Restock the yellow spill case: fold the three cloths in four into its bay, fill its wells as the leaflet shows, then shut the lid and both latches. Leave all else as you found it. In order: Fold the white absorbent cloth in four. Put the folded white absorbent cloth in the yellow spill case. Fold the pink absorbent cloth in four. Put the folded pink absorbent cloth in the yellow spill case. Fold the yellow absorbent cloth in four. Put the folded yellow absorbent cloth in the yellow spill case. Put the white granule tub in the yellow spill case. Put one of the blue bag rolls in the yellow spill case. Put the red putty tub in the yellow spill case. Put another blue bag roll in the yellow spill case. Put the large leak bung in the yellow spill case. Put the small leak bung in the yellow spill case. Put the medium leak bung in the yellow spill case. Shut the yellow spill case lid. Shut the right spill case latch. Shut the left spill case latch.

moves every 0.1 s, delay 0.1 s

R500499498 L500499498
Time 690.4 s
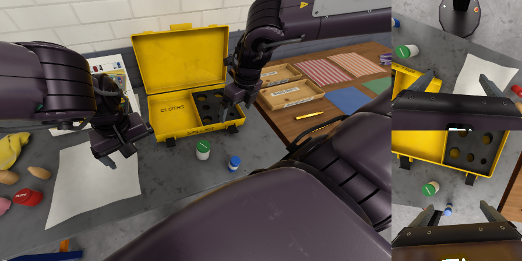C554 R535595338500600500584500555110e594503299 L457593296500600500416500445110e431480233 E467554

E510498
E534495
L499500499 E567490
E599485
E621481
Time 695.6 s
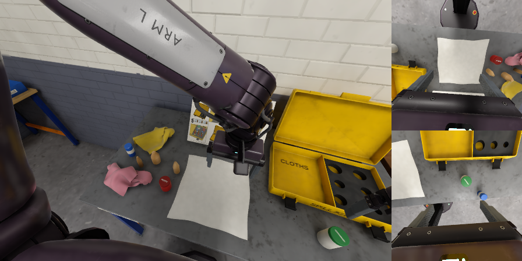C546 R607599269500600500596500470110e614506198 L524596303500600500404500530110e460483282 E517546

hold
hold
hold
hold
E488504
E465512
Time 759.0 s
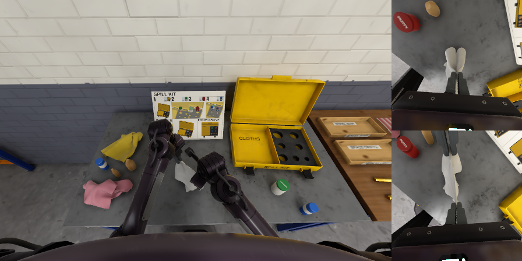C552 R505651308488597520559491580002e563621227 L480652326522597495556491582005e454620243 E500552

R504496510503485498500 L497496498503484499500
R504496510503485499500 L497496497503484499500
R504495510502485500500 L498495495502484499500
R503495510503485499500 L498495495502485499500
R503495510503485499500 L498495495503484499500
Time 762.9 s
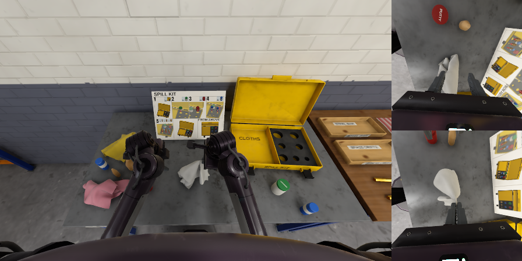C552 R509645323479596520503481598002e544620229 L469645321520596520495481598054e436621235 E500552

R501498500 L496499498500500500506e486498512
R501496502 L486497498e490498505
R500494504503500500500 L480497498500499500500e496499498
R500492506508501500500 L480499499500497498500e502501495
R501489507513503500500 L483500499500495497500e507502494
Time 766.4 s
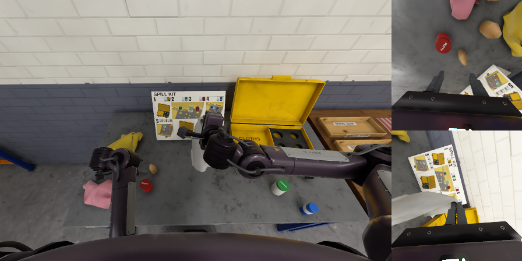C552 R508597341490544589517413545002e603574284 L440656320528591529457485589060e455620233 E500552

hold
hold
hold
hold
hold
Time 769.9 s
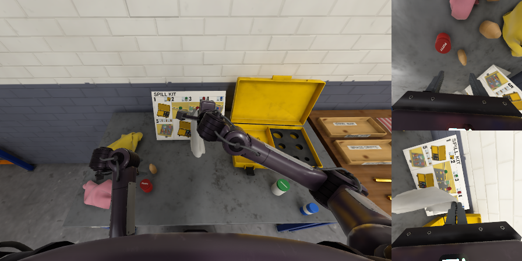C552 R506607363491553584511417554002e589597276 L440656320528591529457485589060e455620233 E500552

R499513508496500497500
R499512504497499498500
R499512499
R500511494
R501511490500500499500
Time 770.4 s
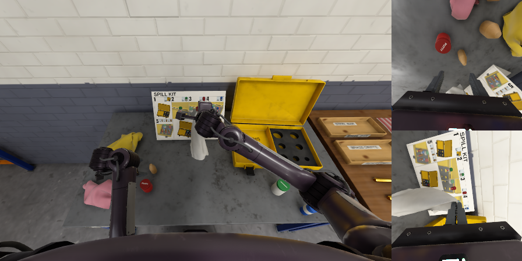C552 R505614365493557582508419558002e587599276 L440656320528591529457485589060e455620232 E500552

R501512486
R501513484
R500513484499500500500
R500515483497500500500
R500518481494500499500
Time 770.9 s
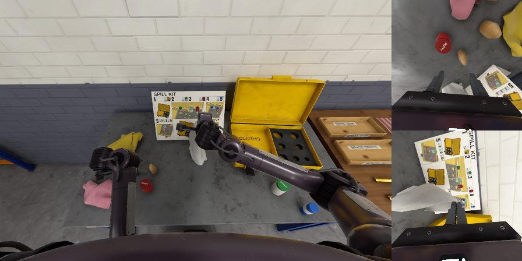C552 R505622357493559580507420560002e591597275 L440656320528591529457485589060e455620233 E500552

R500518479492499499500
R499519476492499499500
R500520474493500499500
R501521474493500498500
R500522474492499498500
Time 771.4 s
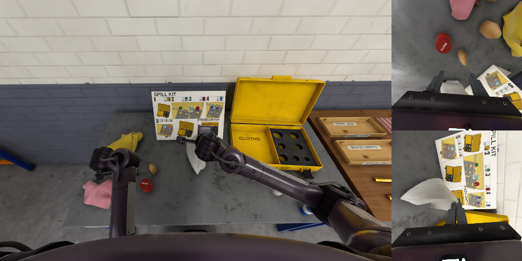C552 R505633345494570571505429570002e590603267 L440656320528591529457485589060e455620233 E500552

R500522472492499499500
R500522471492499499500
R500522472492500499500
R500523472492500499500
R500523473493499499500
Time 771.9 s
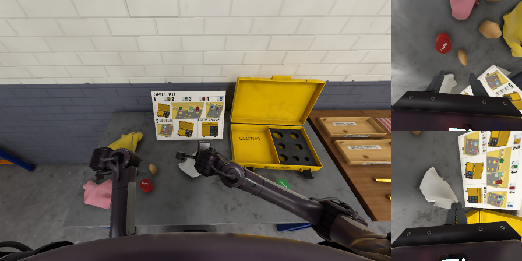C552 R505646330495580559503441581002e590608258 L440656320528591529457485589060e455620233 E500552

R500522474494499499500
R500522474494500499500
R500523473494500499500
R500523473494500499500
R500522474494500499500
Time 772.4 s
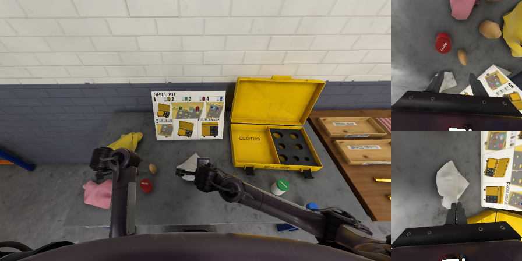C552 R506658316496587550501450587002e591609253 L440656320528591529457485589060e455620233 E500552

R501523474494500499500
R500524473494499499500
R500524473495499499500
R500524472495500499500
R501523474494500499500
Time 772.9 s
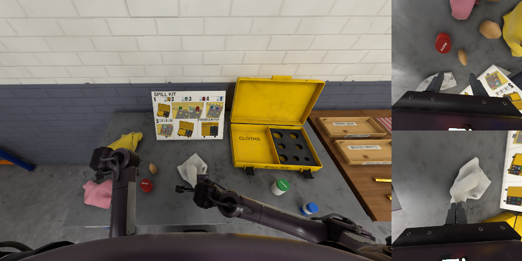C552 R506672302498591541500459591002e592610250 L440656320528591529457485589060e455620233 E500552

R500524473494500499500
R500524472494500499500
R500525472494500499500
R500523474495500499500
R500514484
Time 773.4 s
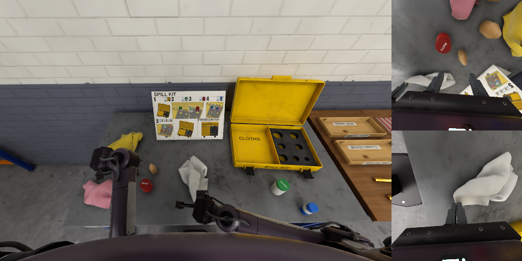C552 R506685287499595530499470595002e590612245 L440656320528591529457485589060e455620233 E500552

R500504495499499500500
hold
hold
hold
hold
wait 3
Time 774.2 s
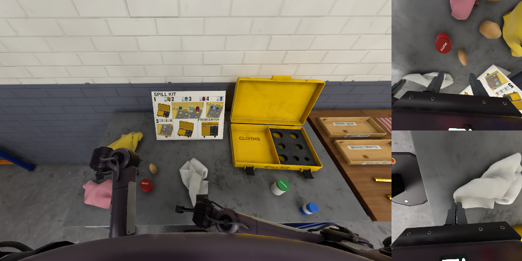C552 R506687286499596530499470596002e590612245 L440656320528591529457485589060e455620233 E500552

R501499499500500500534
hold
R500500499
hold
hold
hold
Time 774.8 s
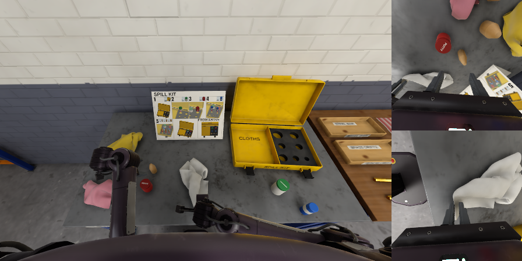C552 R506687286499596530499470596024e590612244 L440656320528591529457485589060e455620233 E500552

hold
hold
Re498502495
Re496504489
Re494505486
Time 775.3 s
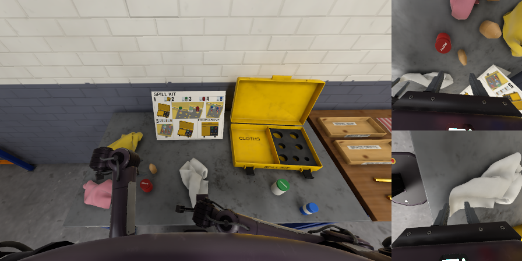C552 R506687286499596529498471596036e590613242 L440656320528591529457485589060e455620233 E500552

Re493505486
Re492505486
Re491506486
R500497500e492505489
R502493501e497501495
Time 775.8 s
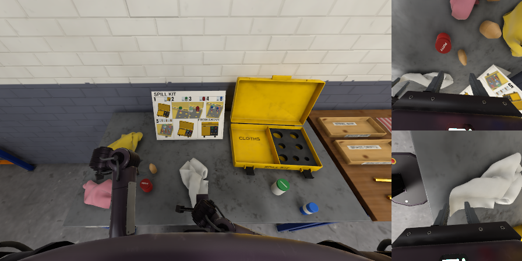C552 R506686286499596529498471596036e586615234 L440656321528591529457485589060e455620233 E500552

R503487503
R505480504
R507474507
R507471509
R507472510
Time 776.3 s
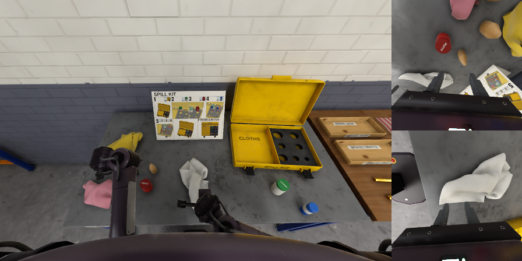C552 R509675290499596529499471596036e589614235 L440656321528591529457485589060e455620233 E500552

R507475511
R505478512500501500500
R504482513498502502500
R504485515496502503500
R503486517496502503500
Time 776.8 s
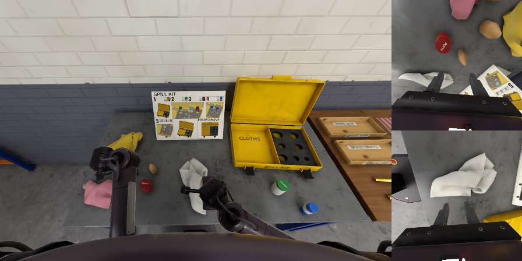C552 R512663298497596526501474596036e584616229 L440656320528591529457485589060e455620233 E500552

R503487521497502502500
R504488525497502503500
R504488527496502503500
R503488529496502503500
R503488533497502503500
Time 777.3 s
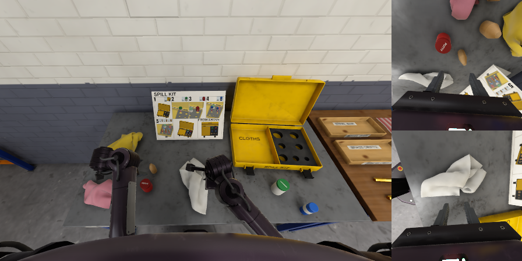C552 R514657312492598519506481598036e566621228 L440656321528591529457485589060e455620233 E500552

R503490535497502503500
R503491538497502503500
R503492540497502503500
R503493541496502503500
R502494543496502503500
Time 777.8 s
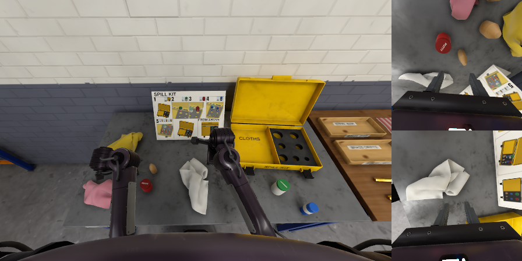C552 R515652334487598512510489599036e548620243 L440656320528591529457485589060e455620233 E500552

R501496537497502502500
R501497519
hold
hold
hold
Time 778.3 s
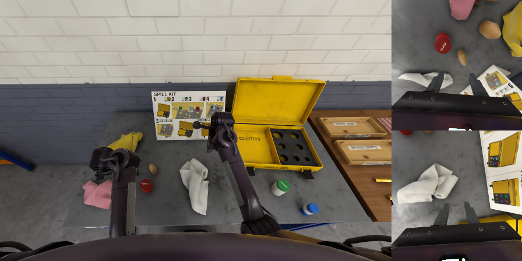C552 R515651343485598509512492599036e544617252 L440656320528591529457485589060e455620232 E500552

hold
hold
R502501501
hold
R501499499
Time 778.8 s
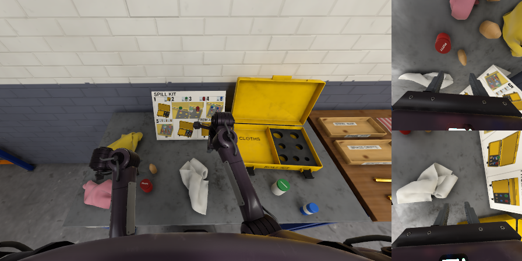C552 R516652344485598510512492599036e544617252 L440656320528591529457485589060e455620233 E500552

hold
hold
hold
L504499502500501500500
L513497510500503500500
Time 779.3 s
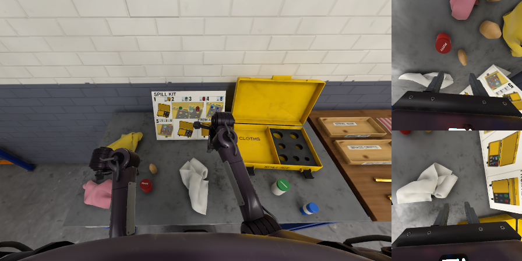C552 R516652344485598510512492599036e544617253 L441656321528591529457485589060e455620233 E500552

L526494521499506500500
L538492530497509501500
L544491532496511503500
L544492530496512505500
L539493525495511508500
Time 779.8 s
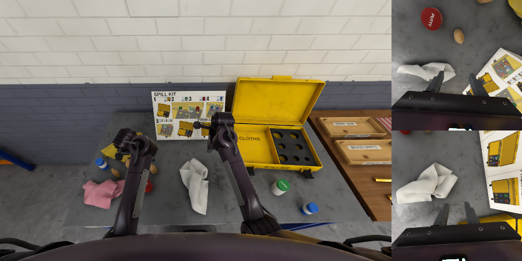C552 R516652344485598510512492599036e544617252 L461652336529594518474489596060e450619247 E500552

L530495519496508510500
L520497513497506510500
L512498507498504508500
L505499503499502504500
hold
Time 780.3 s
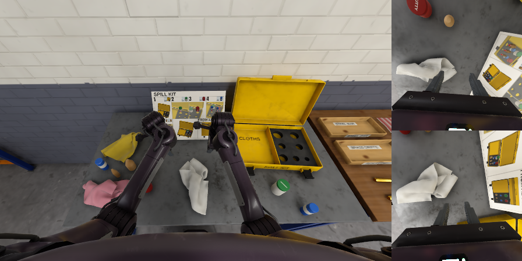C552 R516652344485598510512492599036e544617252 L470652343515598510486492599060e445616259 E500552

hold
hold
hold
R500501499 L500500499
R500506499e500506503 L500506499e503507500
R500514499e500515503 L500514499e503515500
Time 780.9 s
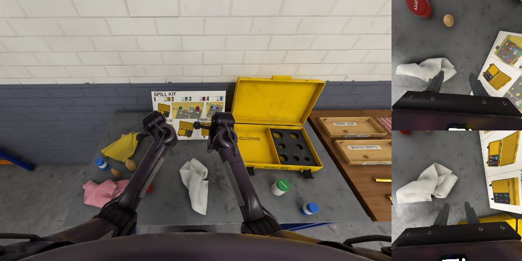C552 R516652344485598510512492599036e544618252 L471652343515598510486492599060e445617259 E500551

R501521499e499520502 L500521499e503520501
R500525499e498520501 L500524499e505521500
R500524499e498520501 L501524499e505520500
R500520499e499520502 L501520499e503520501
R501519499e500520503 L500519499e501520502
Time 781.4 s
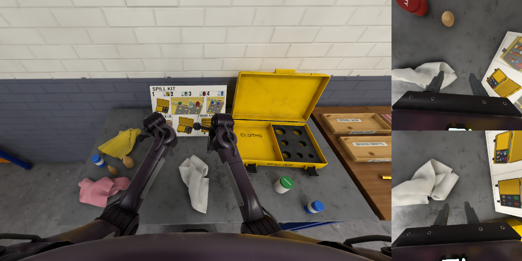C552 R516653344485598510512492599036e544619252 L471653343515598510486492599060e447617258 E500552

R501518499e500520503 L499518499e500520503
R500513499e500519504 L500513499e496518504
R500505499e500510504 Le497510504
Re499501502
hold
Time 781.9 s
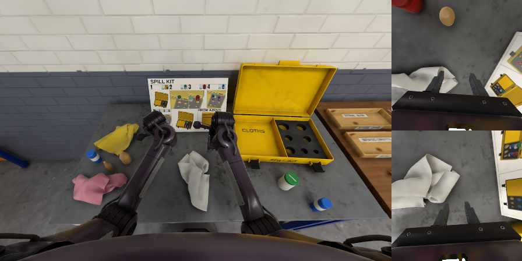C552 R516651344485598510512492599036e544617252 L471651343515598510486492599060e445616259 E500552

hold
hold
R511499492500499501500 L508500489499502501495
R522498485500498500497 L517500479499504502490
R527498482500498500500 L520501475499504503500
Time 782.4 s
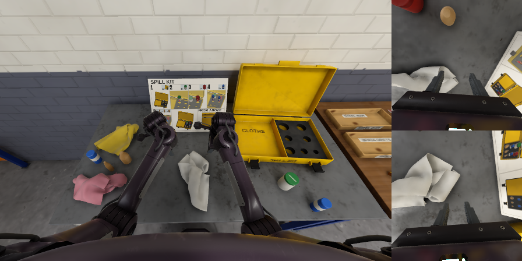C552 R519651341485598509511492599036e546618248 L473652340514599509488493599060e443617257 E500552

R527498482499498500500 L520501476498504502485
R526498483499497500500e507503490 L519503478498504502500
R525499484 L519503480498505502495
R525499484499498499500 L519504481498505502500
R525498484499497499500 L519504481498505502495
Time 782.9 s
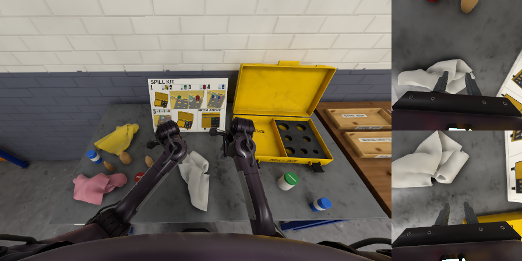C552 R533651333484598508507493599033e549620241 L484653328510599505497496600040e440617255 E500552

R526498483 L518504482498504502500
R526498483500498500500 L518504483499504502495
R525498483499497500497 L518505484499505502500
R525498483 L518505486498504502500
R525498483499498500500 L518506488498502501500e509499503
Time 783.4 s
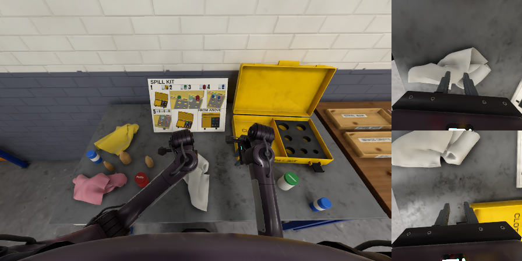C552 R548650324484599506502494600033e548621234 L494656320506600501505499600030e441618255 E500552

R523498484499497500500 L518508488e510500500
R514499490 L518510488
R504499496500500499500 L517511489
L516513490
L516514491
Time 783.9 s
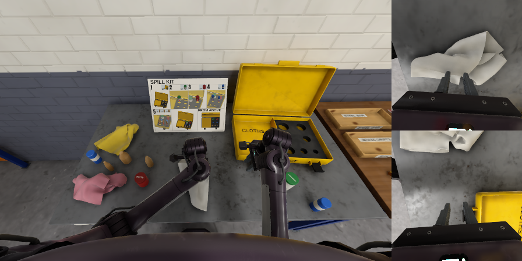C552 R556649319484599505500495600030e548621231 L504662314505600500506500600030e448618253 E500552

L517515492
L515515493
L509509496
hold
hold
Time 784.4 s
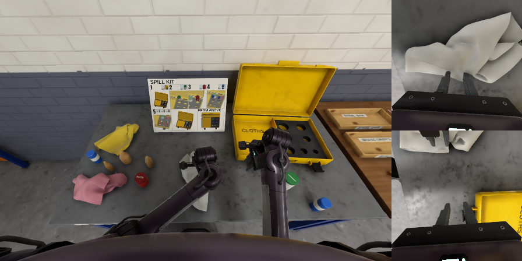C552 R556649319484599505500495600030e548621231 L511669311505600500506500600030e455618249 E500552

hold
hold
hold
R498499498 L499499499
L498499499
hold
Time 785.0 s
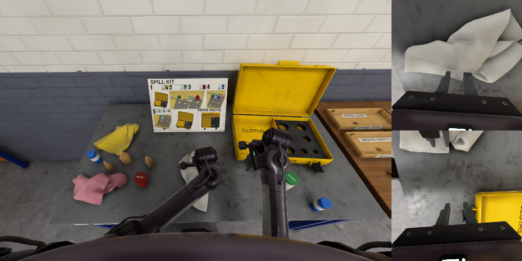C552 R555649319484599505500495600030e548621231 L511668311506600500506500600030e454618249 E500552

hold
hold
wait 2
Le499502493
hold
L499500499e498502492
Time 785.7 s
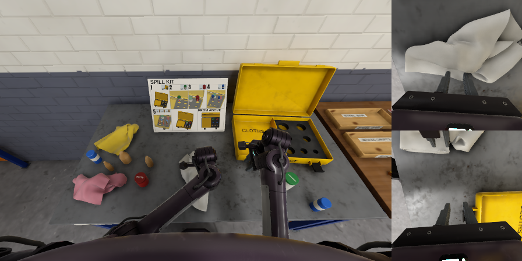C552 R555649319484599505500495600030e548621231 L511668311505600500506500600030e454619247 E500552

L500502499
L499505499
L500506499
L500506498
L499505499
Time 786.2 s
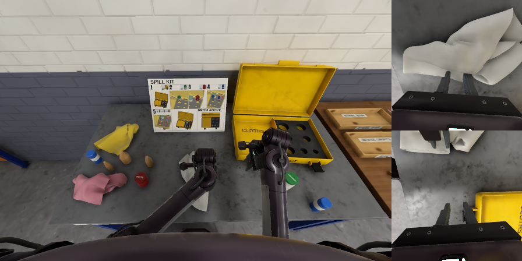C552 R555649319484599505500495600030e548621231 L511671311506600500506500600030e454619244 E500552

L499505499
L499505499
L499505499
L500503499
L499502498
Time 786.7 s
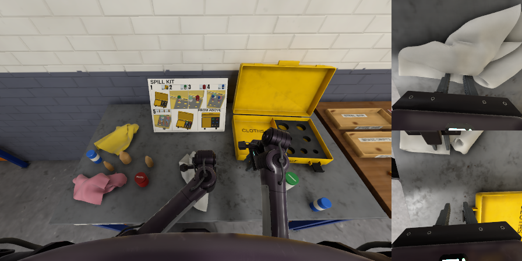C552 R555649319485599505500495600030e548621231 L511673311506600500506500600030e456619243 E500552

hold
hold
L499502498500500500490
hold
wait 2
L499502499500500500497
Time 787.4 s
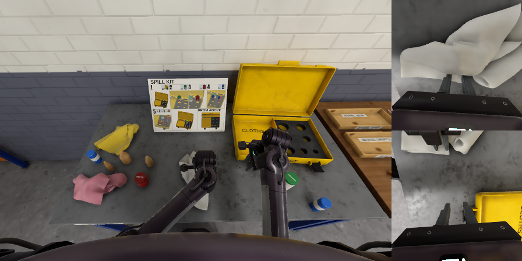C552 R555649319485599505500495600030e548621231 L511673311506600500507499600020e455619243 E500552

hold
L499502499500500500491
hold
hold
hold
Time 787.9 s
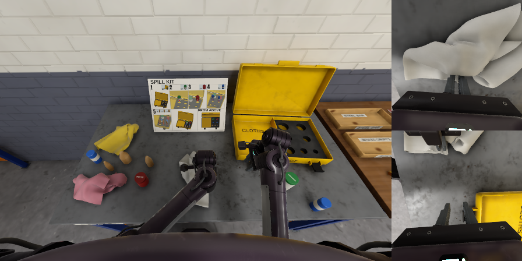C552 R555649319484599505500495600030e548621231 L511673311505600500507499600008e456619243 E500552

L499502498500500500495
hold
hold
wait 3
L497493498500498499500
L496483497499496498500
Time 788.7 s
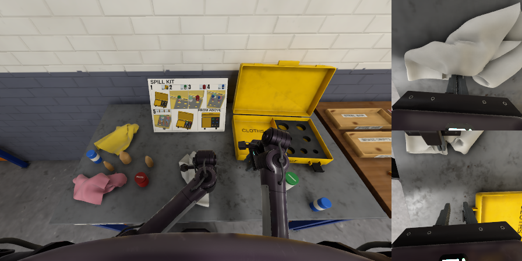C552 R555649319484599505500495600030e548621231 L511673311506600500506499600002e455620243 E500552

L494478497499496498500
L492479497500496499500
L490482497500496499500
R499499499 L490485496499495498500
R498500499 L489488496500493497500
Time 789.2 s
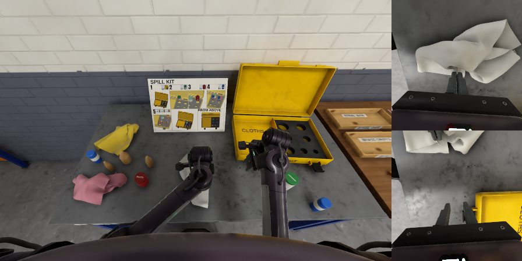C552 R555649319484599505500495600030e548621231 L508663310509600501498500600002e448620244 E500552

R496500498 L487490496501491497500
R492501497499500499500 L484491494500490498500
R489502497 L480492493500490498500
R486504496 L478493493501490497500
R482505495499499500500 L476493492501490497500
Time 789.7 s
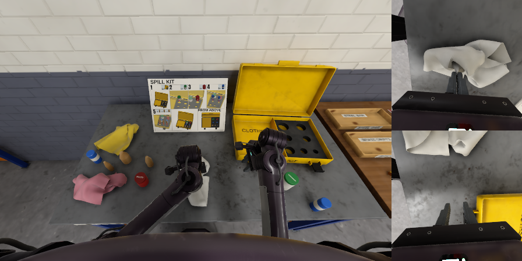C552 R552650318485599504500496600030e549621229 L499658307514599503481500598002e440621239 E500552

R479505495 L473494490501491498500
R477506495499500499500 L470494490500490498500
R474507494 L469495489500490498500e483498483
R472508494499500500500 L467496488501490498500e484497480
R470508493499500500500 L465498488501490498500e488496474
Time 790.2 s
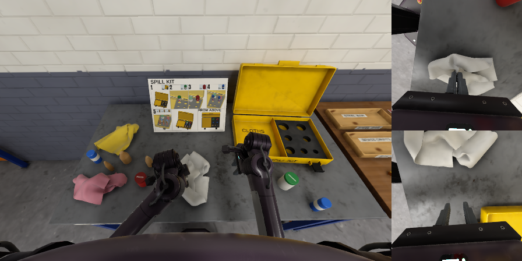C552 R539654316487599502499498600030e550621227 L483654302518598507463500593002e430620228 E500552

R469508493 L466499488500491498500e494496474
R467509493499500499500 L479499492500494499500
R468509493 L493500497
R481506496
R494501498
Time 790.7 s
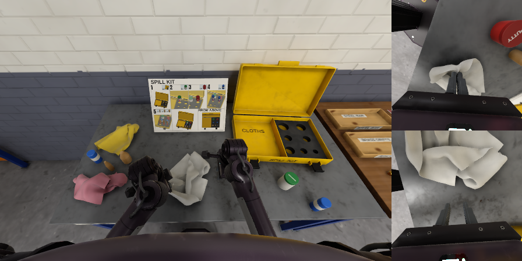C552 R522659313488599500499500600030e552621227 L472654299519598510452500588002e429619221 E500552

R500499499 L501499499
hold
hold
hold
L501500499
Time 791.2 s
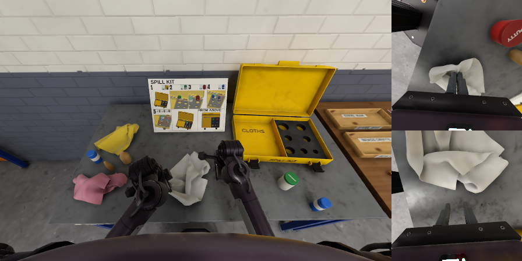C552 R522659313488599500499500600030e552621227 L472654299519598510453500588002e429619221 E500552

L502500499
R501500499
hold
hold
hold
R491505497500504500500
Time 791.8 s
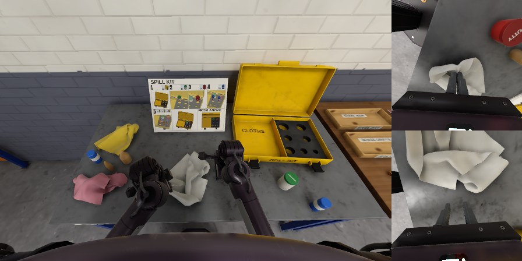C552 R522659313488599500499500600030e552621227 L472654299519598510453500588002e429619221 E500552

R482510495500508500500
R481512494500510499500
R483511494500510499500
R485511495500509500500
R488510496500509500500
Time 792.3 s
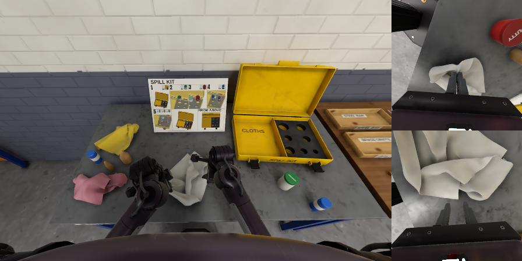C552 R513665310489599502515500599030e554621227 L472654299519598510453500588002e429619221 E500552

R491510497500510499500
R495509498500509499500
R498508498500505500500
R500508499
R500508499
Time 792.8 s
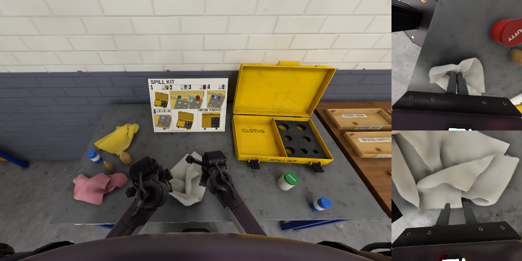C552 R510670310490599503528500596030e554621227 L472654299519598510453500588002e429619220 E500552

R500507499
R500506499
R500506499
hold
R501502499
